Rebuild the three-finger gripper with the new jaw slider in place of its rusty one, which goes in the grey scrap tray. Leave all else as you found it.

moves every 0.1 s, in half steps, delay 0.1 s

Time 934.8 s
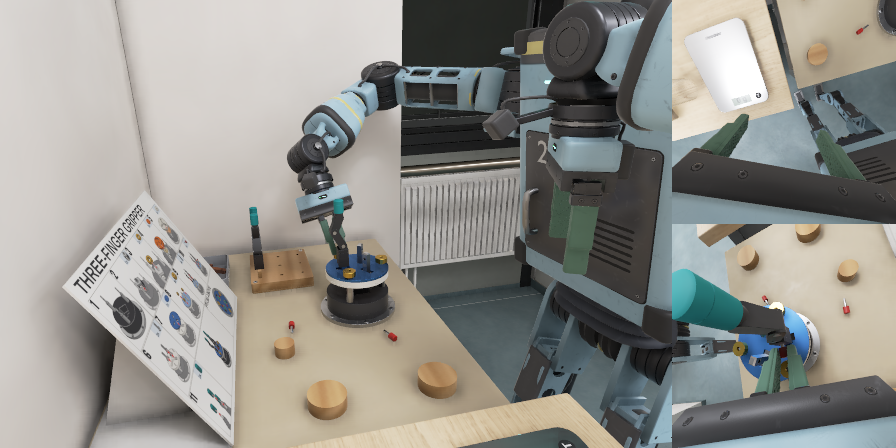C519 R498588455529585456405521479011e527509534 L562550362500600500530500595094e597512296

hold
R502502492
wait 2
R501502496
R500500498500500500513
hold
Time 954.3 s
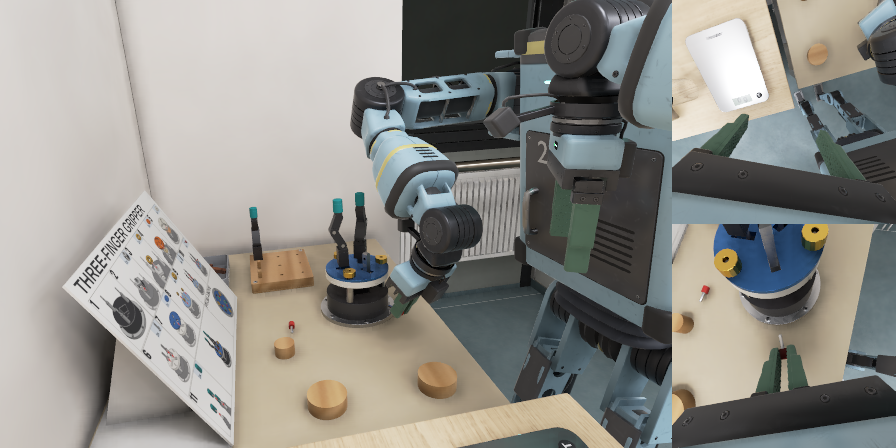C519 R526603427469587538575498566010e518518467 L562550362499600500530500595094e597512296

R531406569512450492500
R508418580514448493500
R481444584514454493500
R457472579512462494500e503456593
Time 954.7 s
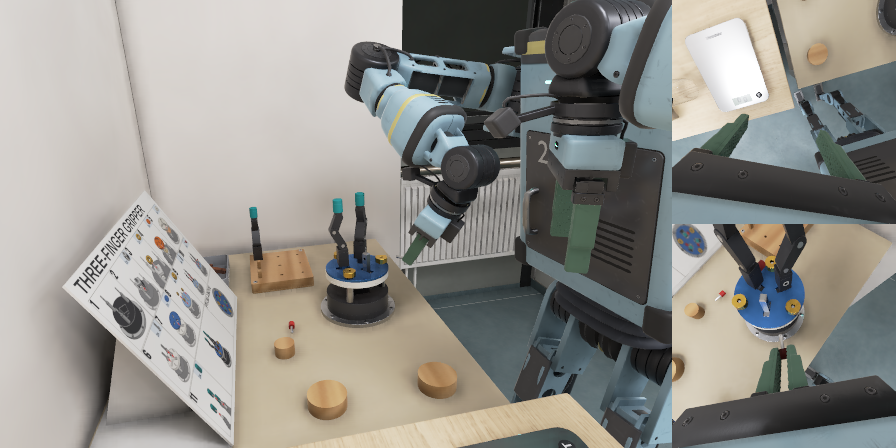C519 R529583444460586531542487590010e516498486 L562550362499600500530500595094e597512296

R452504559509474498500
R457524537504486499500
R472528516502494498500
R484520507
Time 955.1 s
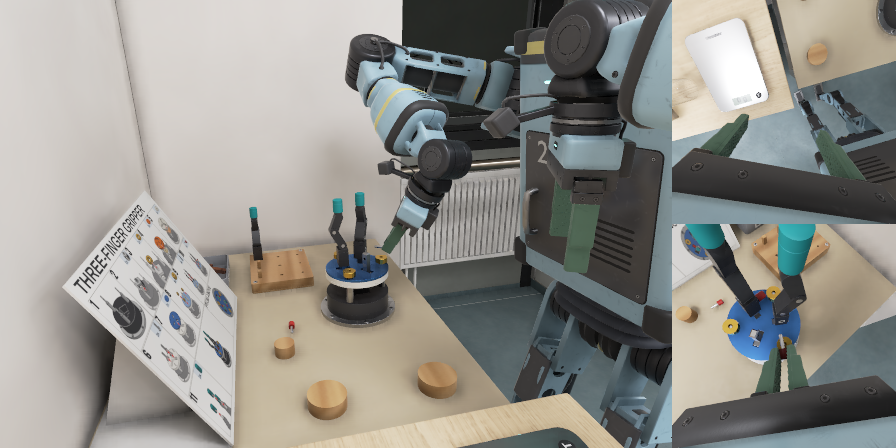C519 R520586453458586529530483594010e516497497 L562550362500600500530500595094e597512296

R494512501
R498504500
hold
R500500500
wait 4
R500500502
R498500508
